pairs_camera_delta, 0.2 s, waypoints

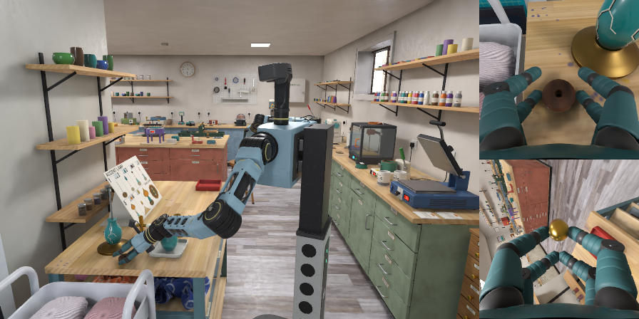R 49 -136 2016, -30 40 87, 12 92 -38, 19, tips 19 -18 131, 19 17 130, -19 6 127, -19 -6 127. L -447 363 1199, -81 54 24, 15 -21 97, 46, tips 19 32 131, 19 -30 131, -19 -32 131, -19 32 131. Base. Camera 1441, 1 -98 -21

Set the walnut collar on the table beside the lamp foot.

R: position x=+0 y=+0 z=+0 grip=-15 thumb thumb_x=+0 thumb_y=+14 thumb_z=-5 index index_x=-1 index_y=-24 index_z=-11 middle middle_x=+0 middle_y=-10 middle_z=-5 ring ring_x=+0 ring_y=+11 ring_z=-5 | L: position x=+0 y=+0 z=+0 rotation rx=+0.0 ry=-0.1 rz=+0.0 grip=+5 thumb thumb_x=+0 thumb_y=+1 thumb_z=+0 index index_x=+0 index_y=-3 index_z=+0 middle middle_x=+0 middle_y=-2 middle_z=+0 ring ring_x=+0 ring_y=+2 ring_z=+0
